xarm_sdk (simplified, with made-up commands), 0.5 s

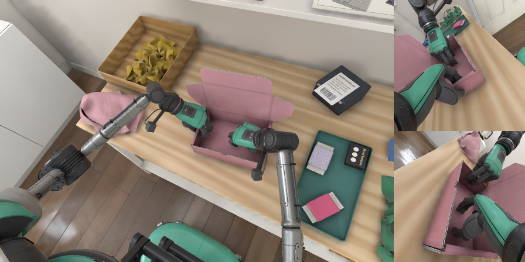R 556 -80 18, 16 2 -99, 6 100 3, 43, tips 12 18 124, 22 77 125, 6 76 125, -10 41 65, -21 39 58. L 536 78 45, 3 -1 -100, -13 99 -2, 3, tips 15 -38 122, 23 -56 123, 5 -56 122, -11 -43 56, -22 -42 51. Base. Camera 273 -211 776, 32 36 -88, 46 -87 -19
right.set_servo_cartesian([555.6, -79.5, 17.9, 178.1, 8.9, 176.2])
right.set_gripper_position(383)
right.move_thumb(12.4, 18.2, 123.7)
right.move_index(22.4, 76.8, 125.3)
right.move_middle(6.3, 76.1, 124.8)
right.move_ring(-9.7, 40.6, 64.6)
right.move_little(-21.4, 39.4, 58.3)
left.set_servo_cartesian([536.1, 78.3, 44.7, -179.1, 1.6, -172.8])
left.set_gripper_position(27)
left.move_thumb(15.1, -37.6, 122.3)
left.move_index(23.4, -55.5, 123.5)
left.move_middle(4.9, -55.8, 122.3)
left.move_ring(-10.5, -43.0, 55.6)
left.move_little(-22.0, -41.7, 50.8)
base.move(0.0, 0.0, 0.0)

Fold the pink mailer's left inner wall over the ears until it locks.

right.set_servo_cartesian([555.5, -82.6, 1.6, 178.6, 8.0, 176.5])
right.set_gripper_position(389)
right.move_thumb(14.7, 17.3, 124.3)
right.move_index(23.6, 75.9, 125.2)
right.move_middle(6.3, 76.2, 124.8)
right.move_ring(-10.2, 40.6, 64.1)
right.move_little(-20.7, 39.5, 57.6)
left.set_servo_cartesian([534.1, 78.0, 29.6, -179.9, 0.4, -173.0])
left.set_gripper_position(30)
left.move_thumb(15.6, -36.7, 122.6)
left.move_index(23.4, -56.5, 123.8)
left.move_middle(4.9, -56.6, 122.5)
left.move_ring(-10.7, -43.3, 55.2)
left.move_little(-21.5, -41.6, 50.8)
base.move(0.0, -0.1, 0.0)
